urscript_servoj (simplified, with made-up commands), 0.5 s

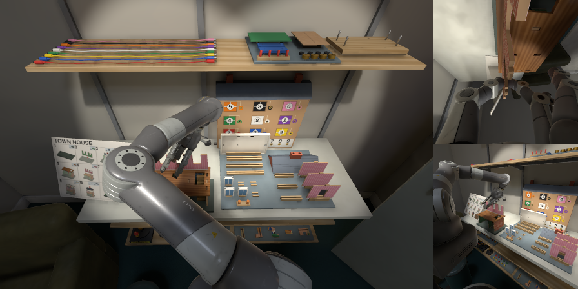R joints -46 70 -80 98 53 127 104, 652 134 231, 8 57 -82, -96 27 9, 4, tips 0 -15 175, 30 95 176, 0 13 178, -30 95 177. Torso joints 777. Base. Camera 18 132 889, 68 -21 -70, -30 -96 0
servoj([-0.8035, 1.2293, -1.3975, 1.7038, 0.9331, 2.2109, 1.8191])
rq_move(248)
set_thumb([0.000, -0.015, 0.175])
set_index([0.030, 0.095, 0.176])
set_middle([0.000, 0.013, 0.178])
set_ring([-0.030, 0.095, 0.177])
set_torso([0.777])
set_base([0.000, 0.000, 0.0000])

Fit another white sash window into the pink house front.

servoj([-0.8040, 1.2299, -1.3977, 1.7037, 0.9340, 2.2107, 1.8197])
rq_move(226)
set_thumb([0.000, -0.021, 0.176])
set_index([0.030, 0.118, 0.163])
set_middle([0.000, 0.020, 0.178])
set_ring([-0.030, 0.117, 0.164])
set_base([0.000, 0.000, -0.0002])
